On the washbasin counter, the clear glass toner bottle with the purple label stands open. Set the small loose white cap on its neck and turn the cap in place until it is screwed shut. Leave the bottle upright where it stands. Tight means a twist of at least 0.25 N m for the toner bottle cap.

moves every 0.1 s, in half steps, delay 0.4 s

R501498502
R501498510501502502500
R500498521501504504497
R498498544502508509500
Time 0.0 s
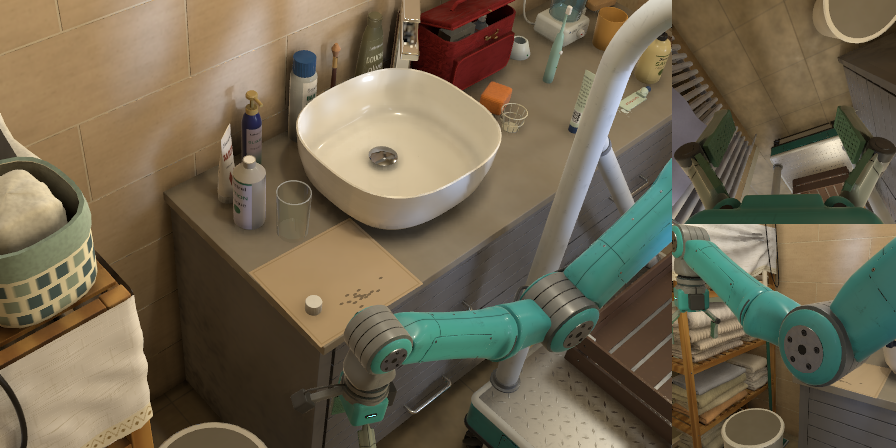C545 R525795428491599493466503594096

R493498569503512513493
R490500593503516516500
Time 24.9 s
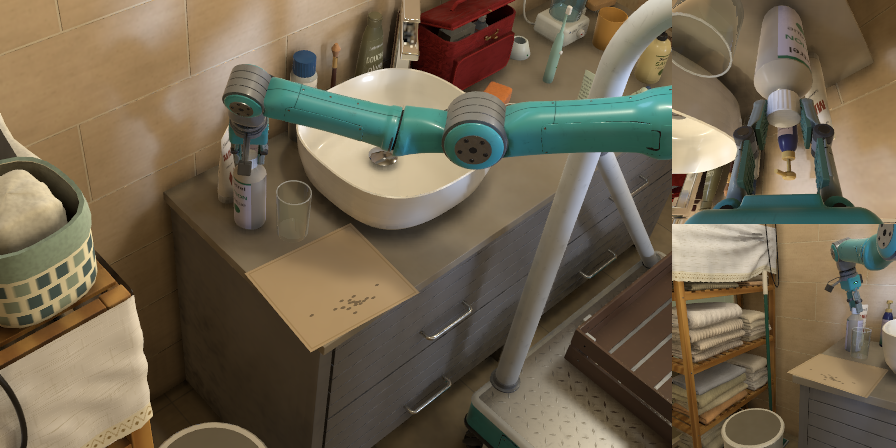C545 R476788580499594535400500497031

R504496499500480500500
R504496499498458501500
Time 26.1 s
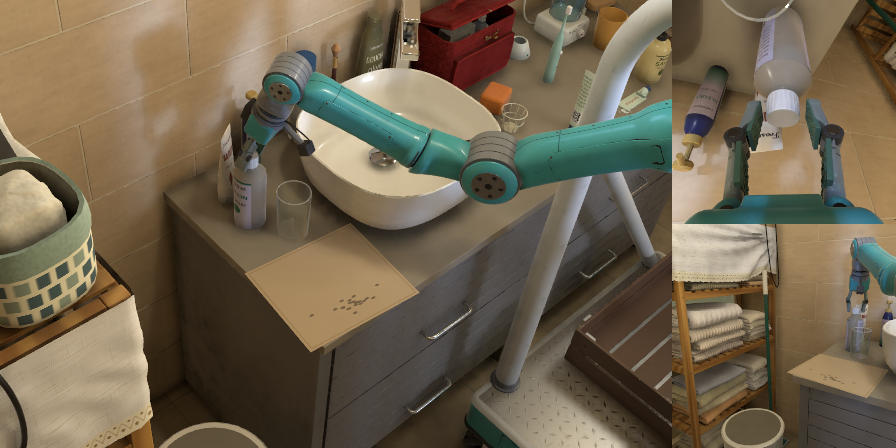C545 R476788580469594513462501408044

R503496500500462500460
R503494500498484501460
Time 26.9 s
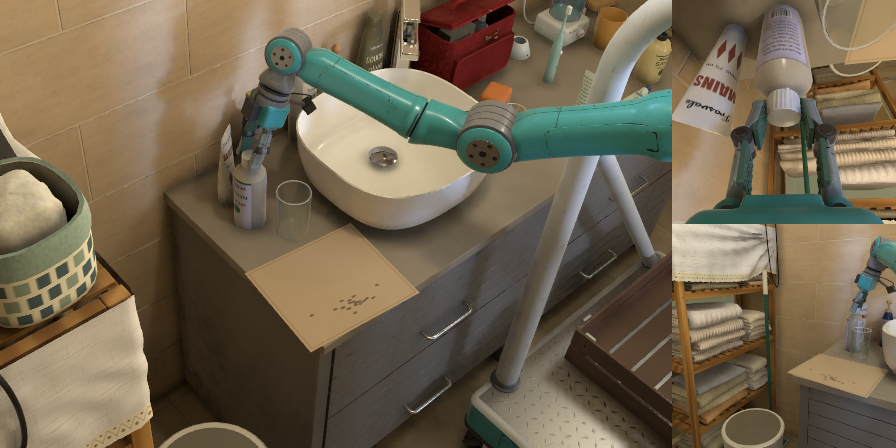C545 R476788580471594481553500415031

R504506499500522500500
R504508499502540499500
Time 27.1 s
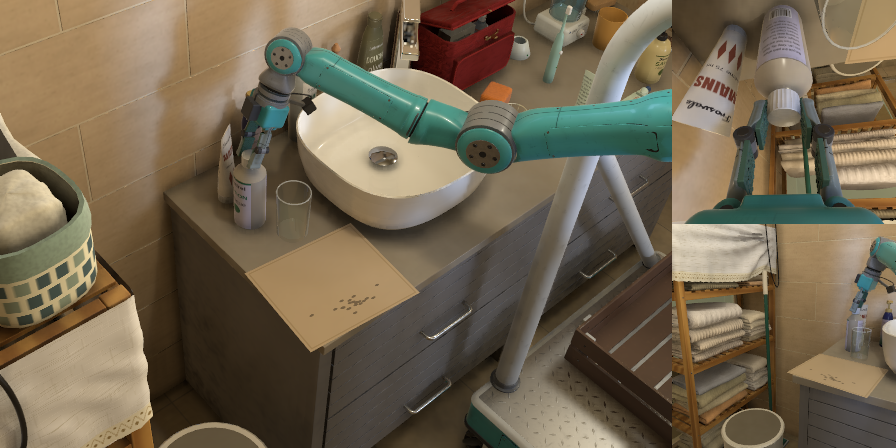C545 R476788580471594482553500415031

R504508499502556499500
R504508499499568498500
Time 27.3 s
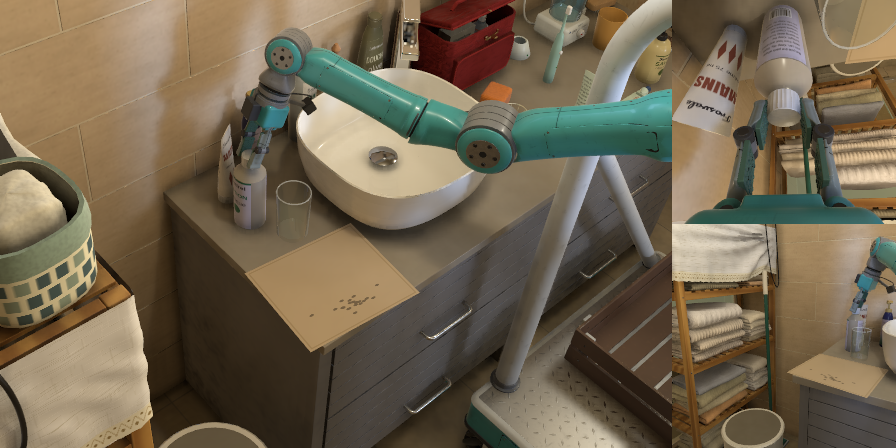C545 R476788580470594482552500415031

R504508499499574498500
R504508499502574499500
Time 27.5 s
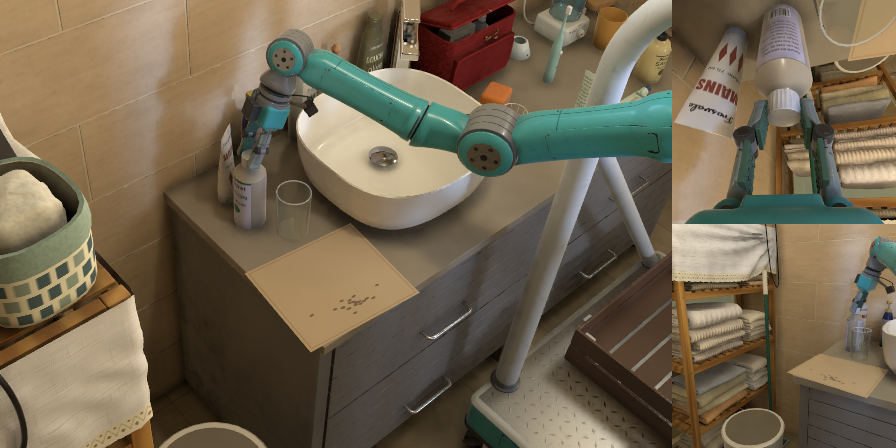C545 R476788580469594484546500411031

R504508499502576499500
R504508499499576498500
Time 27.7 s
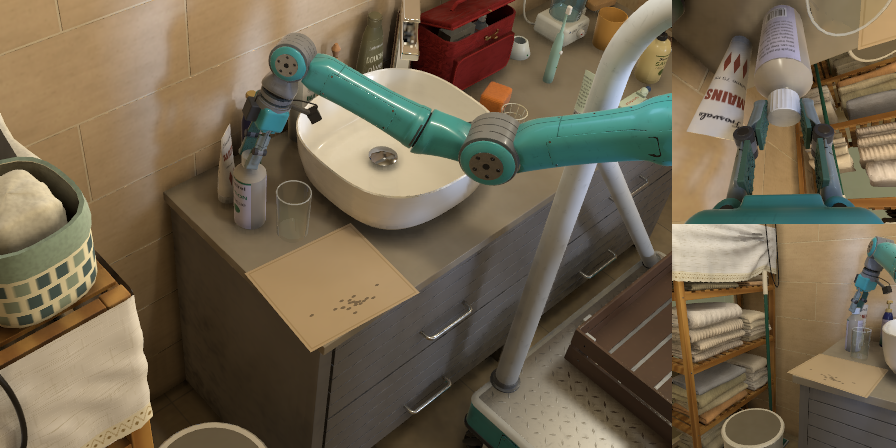C545 R476788580466594491526500403031

R504508499499576498500
R504508499499576498500
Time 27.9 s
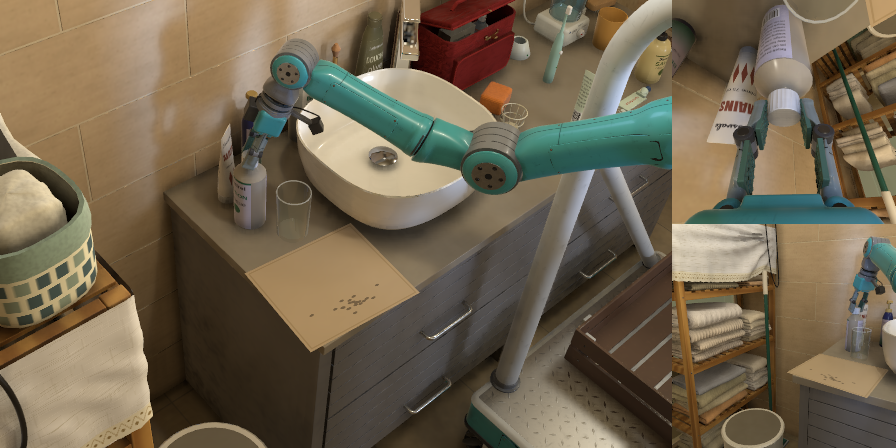C545 R476788580465594500498500400031

R504508499499576498500
R504508499499576498500
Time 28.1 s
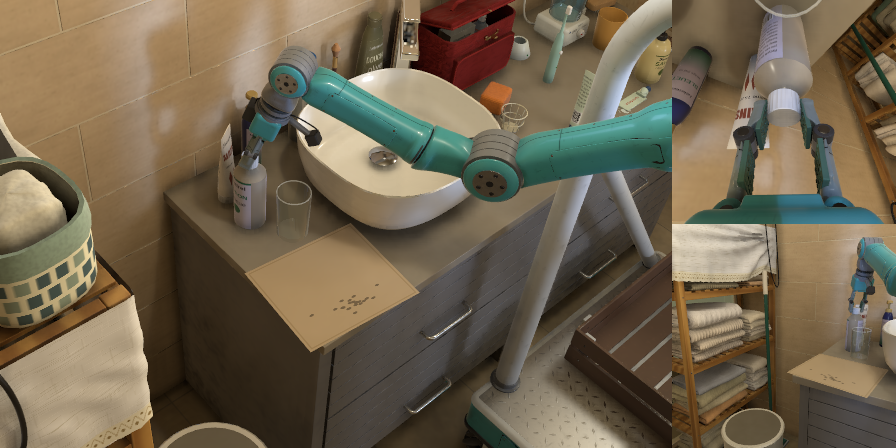C545 R476788580467594511470500405031

R504508499500576500500
R504508499500574500500
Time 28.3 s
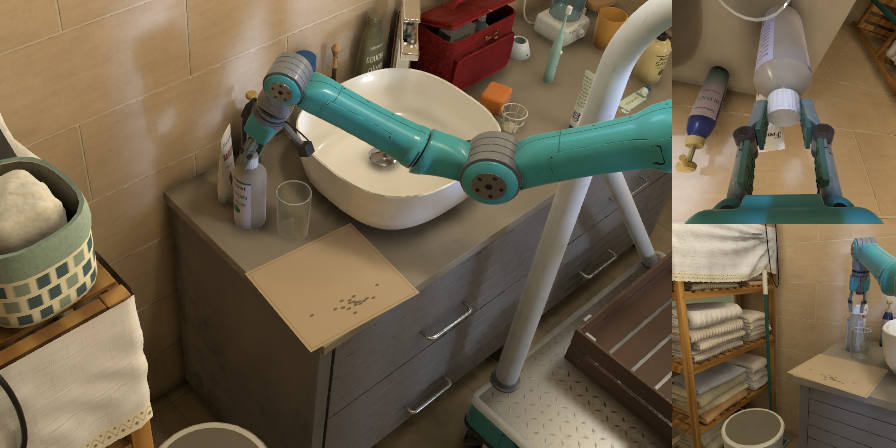C545 R476788580471594519444500417031

R504508499499562498500
R504506499500546500500
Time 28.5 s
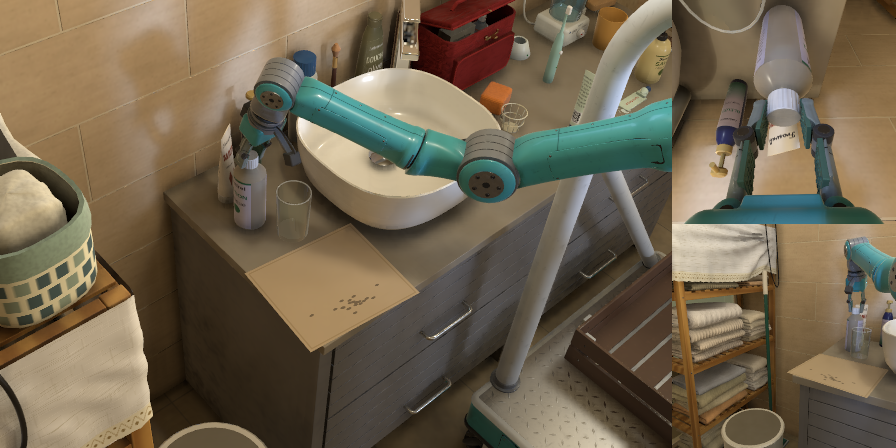C545 R476788580478594527423500437031

R504504499500528500500
R503500497
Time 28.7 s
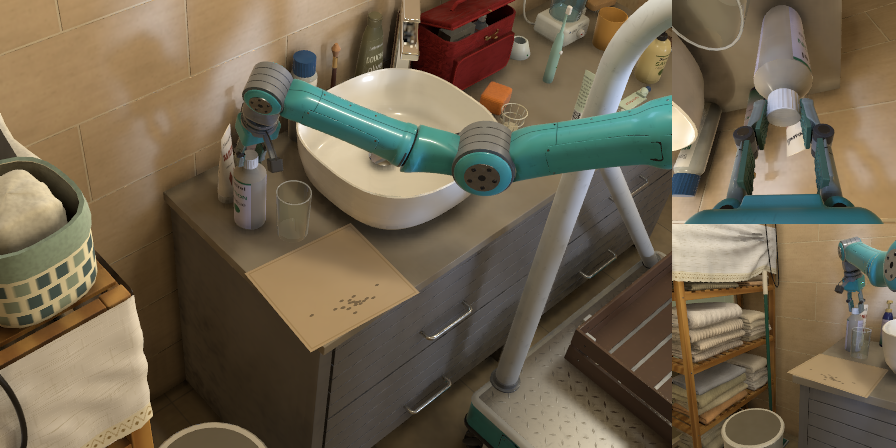C545 R476788580487594532408500462031

R503498497
hold
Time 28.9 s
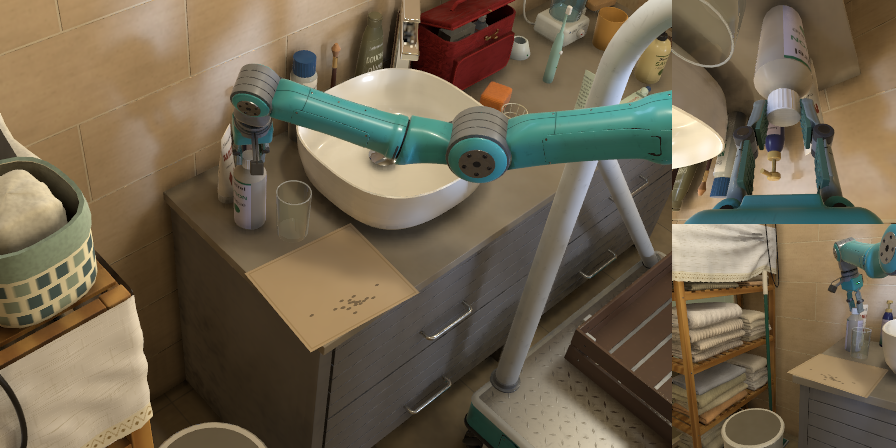C545 R476788580495594534401500485031

hold
R504496499498500501514
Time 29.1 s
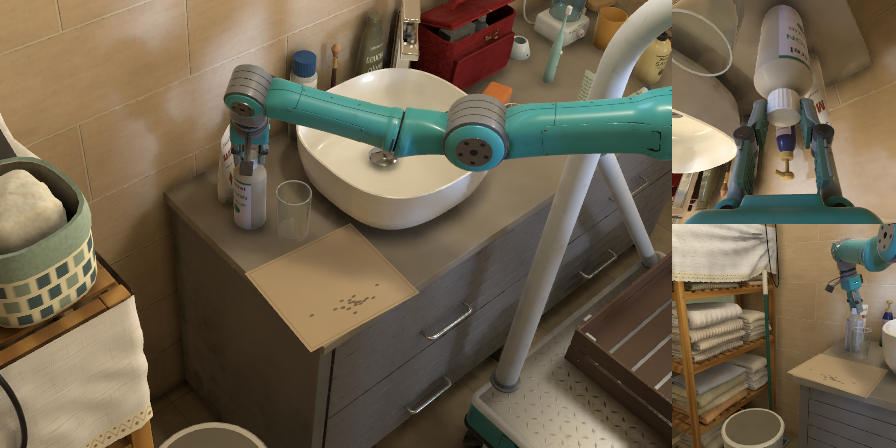C545 R476788580499594535400500496031

R503496500498496501513
R503496500500480500500
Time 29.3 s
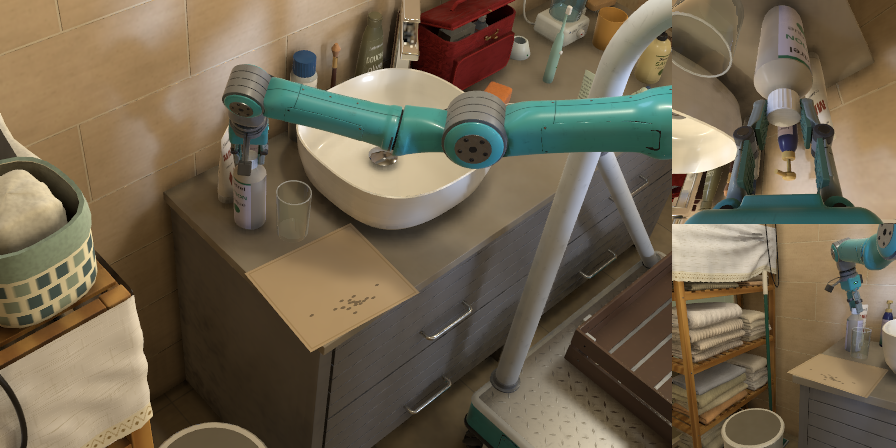C545 R476788580499594535400500497031

R503496500500460500500
R504498502500432500500
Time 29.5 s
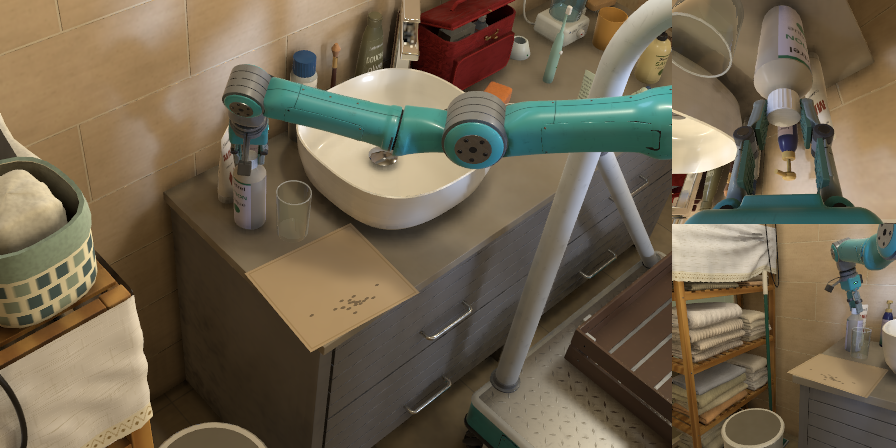C545 R476788580499594535400500497031

R504498502500410500500
R504498502500398500500
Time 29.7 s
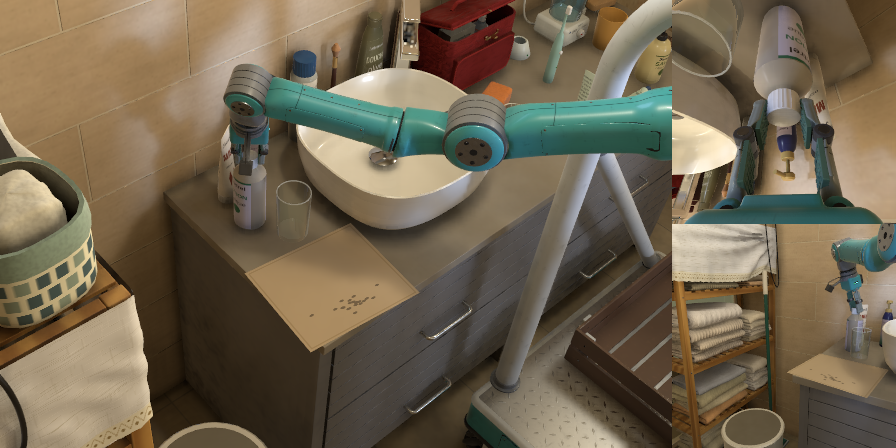C545 R476788580497594534400500494033

R503496500500394500500
R503498500500392500500
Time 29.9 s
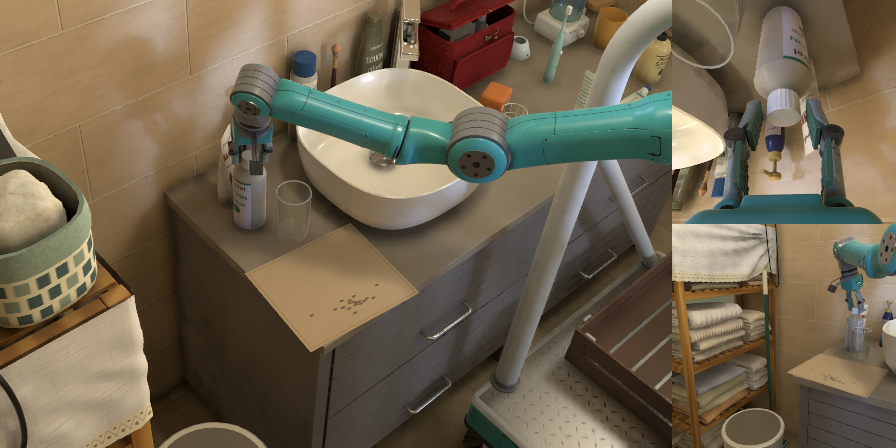C545 R476788580491594533403500474044

R503498500500392500500
R503496503498392501500
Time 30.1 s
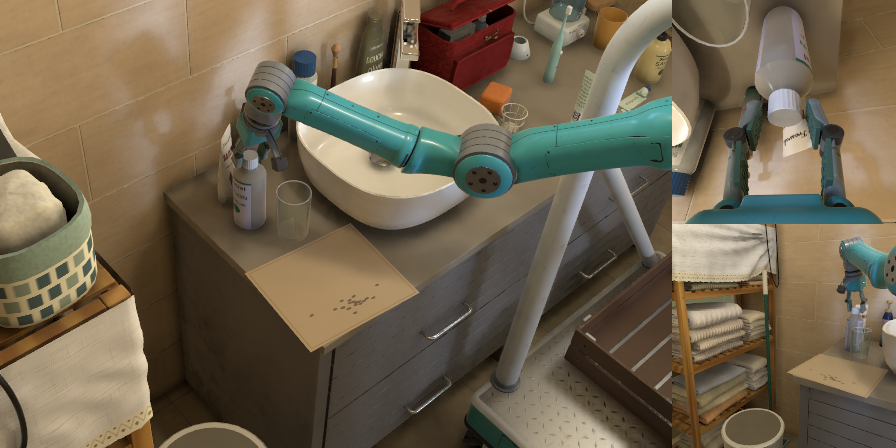C545 R477788580480594527419500441044

R501496502498396501500
R501496502498418501500
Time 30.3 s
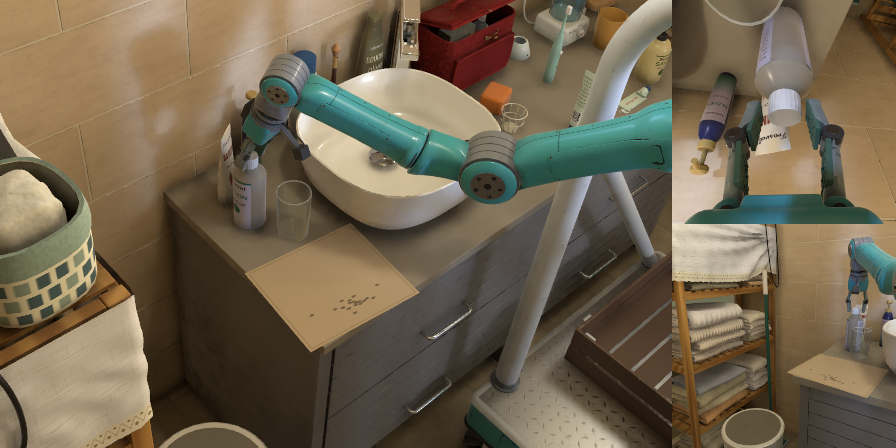C545 R477788580471594517450500413044

R504496502500444500460
R504494499500470500460
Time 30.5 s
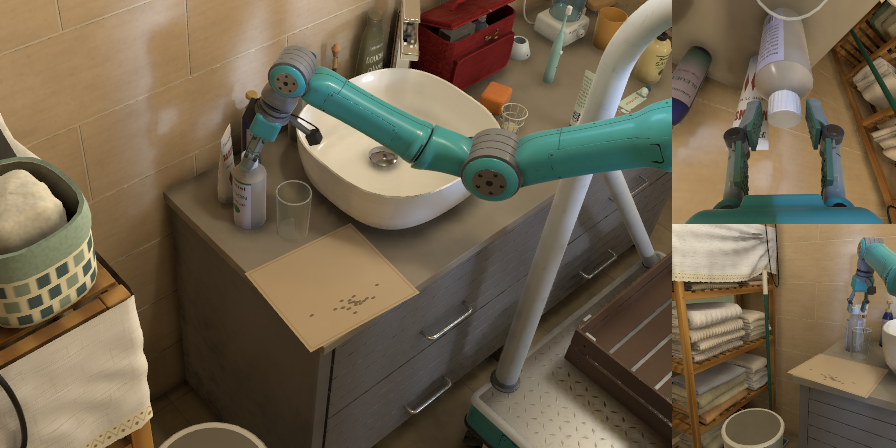C545 R477788580466594504490500401044

R503496500500490500460
hold
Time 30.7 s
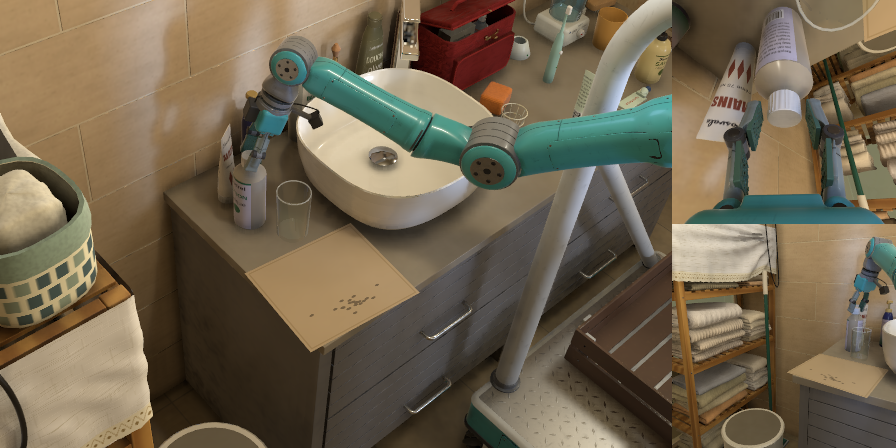C545 R476788580467594491527500404044

R503496500
R503496500500502500462
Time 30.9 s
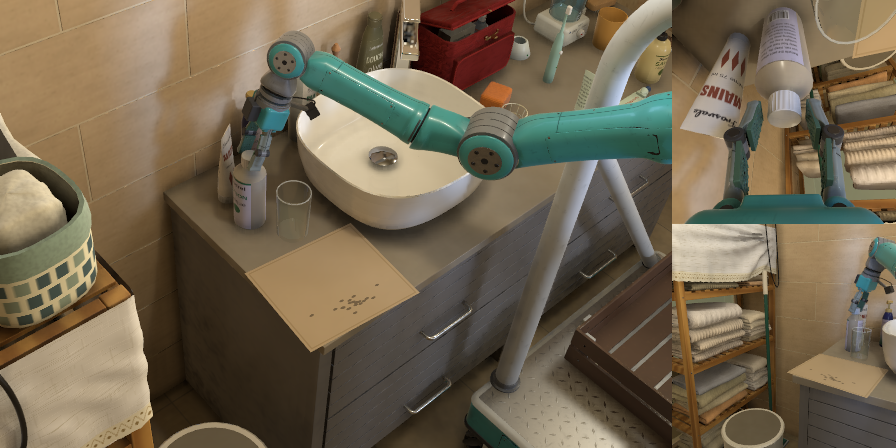C545 R477788581469594485544500410044

R503496500
hold
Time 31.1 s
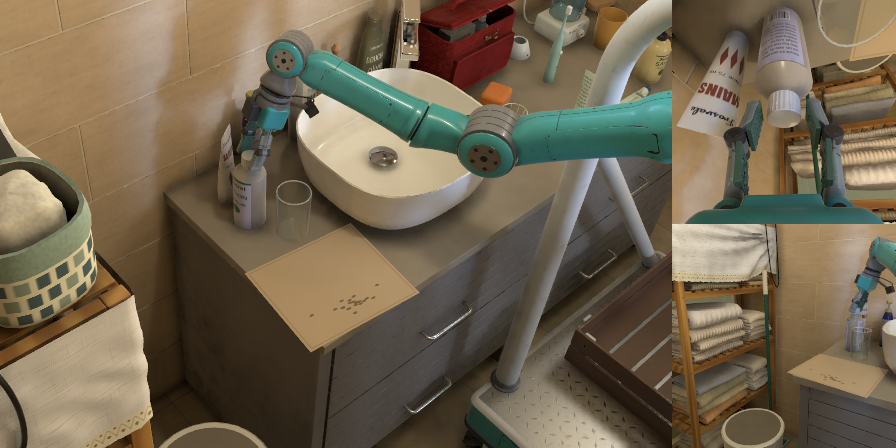C545 R477788581470594484546500411042

hold
R503500500500504500500
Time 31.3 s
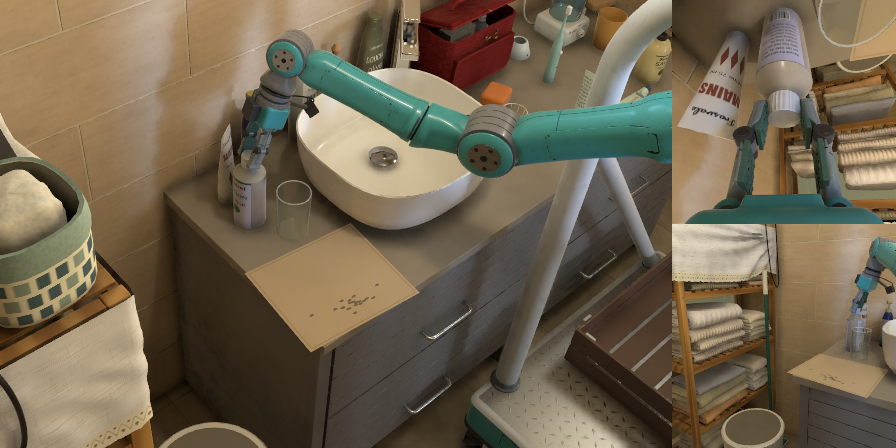C545 R477788581470594484546500411031

R504506499500510500500
R504508499500524500500
R504508499500540500500
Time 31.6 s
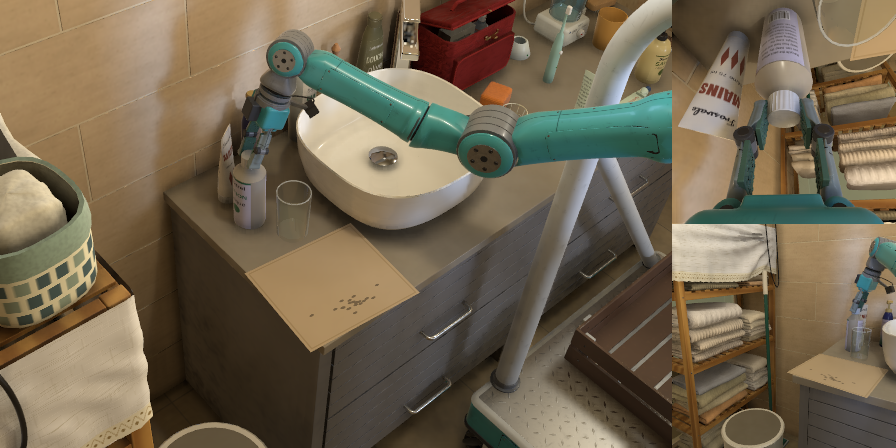C545 R477788581470594485545500411031

R504510499500552500500
R504512499500562500500
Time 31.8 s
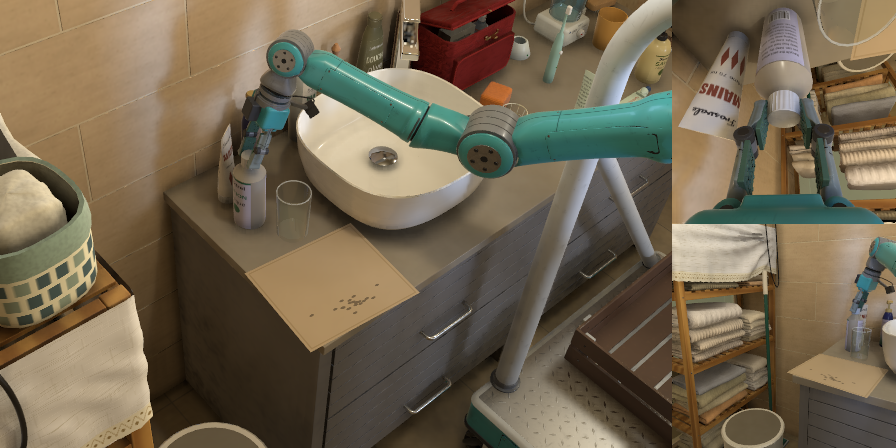C545 R477788581469594485544500410031

R504514499499566498500
R504514499499566498500
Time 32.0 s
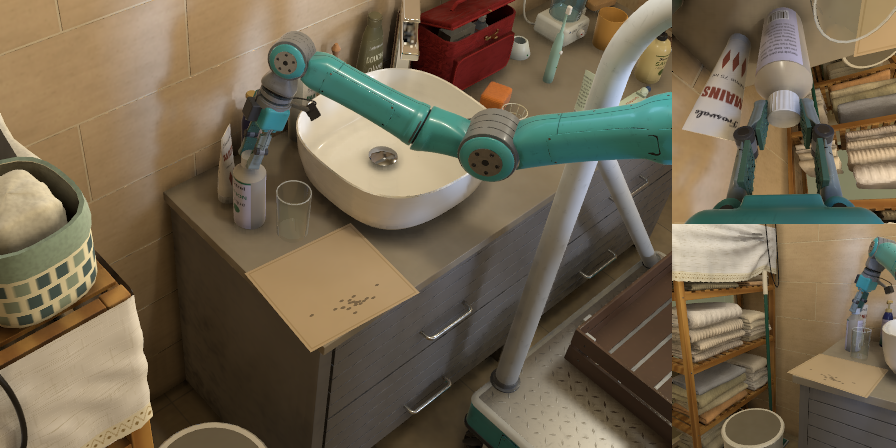C545 R477788581468594488536500407031

R504516499500566500500
R506518500500566500500
